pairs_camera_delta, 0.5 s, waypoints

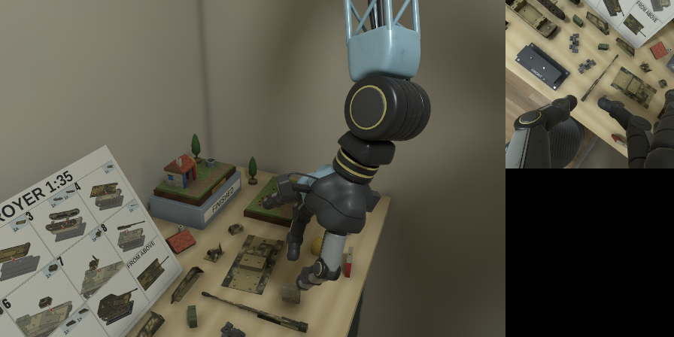R 76 147 687, -35 81 47, -19 -56 81, 36, tips 0 -35 176, 30 125 157, 0 25 178, -30 125 157. Camera 610, -1 -88 -47

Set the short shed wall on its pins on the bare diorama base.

position x=+0 y=-6 z=+54 rotation rx=+0.8 ry=+21.4 rz=+3.0 grip=-7 thumb thumb_x=+0 thumb_y=+7 thumb_z=+0 index index_x=+0 index_y=+0 index_z=+0 middle middle_x=+0 middle_y=-1 middle_z=+0 ring ring_x=+0 ring_y=+0 ring_z=+0
